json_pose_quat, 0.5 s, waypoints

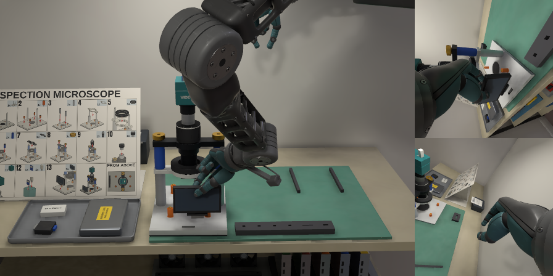R 457 -148 378, 0 1 -100, 91 43 1, 9, tips 15 29 124, 15 64 125, 7 43 74, -10 40 66. L 349 252 120, 54 45 -71, -63 78 0, 7, tips 15 -36 124, 23 -58 125, 6 -57 125, -10 -43 56. Base. Camera -452 1187 701, 60 -72 -35, -77 -64 -1
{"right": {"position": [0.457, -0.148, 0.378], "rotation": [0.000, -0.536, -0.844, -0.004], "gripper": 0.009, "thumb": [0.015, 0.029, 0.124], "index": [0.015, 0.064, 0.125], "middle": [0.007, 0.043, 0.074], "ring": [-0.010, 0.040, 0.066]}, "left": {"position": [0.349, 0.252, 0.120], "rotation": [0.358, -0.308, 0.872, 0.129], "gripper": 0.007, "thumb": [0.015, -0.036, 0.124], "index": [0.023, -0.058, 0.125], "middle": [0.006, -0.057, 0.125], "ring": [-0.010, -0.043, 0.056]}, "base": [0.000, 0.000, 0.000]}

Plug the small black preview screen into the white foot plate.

{"right": {"position": [0.457, -0.149, 0.378], "thumb": [0.015, 0.030, 0.124], "middle": [0.007, 0.044, 0.074]}, "left": {"position": [0.363, 0.266, 0.106], "rotation": [0.358, -0.308, 0.872, 0.128], "gripper": 0.000, "thumb": [0.017, -0.054, 0.117], "index": [0.022, -0.048, 0.122], "middle": [0.006, -0.048, 0.120]}}
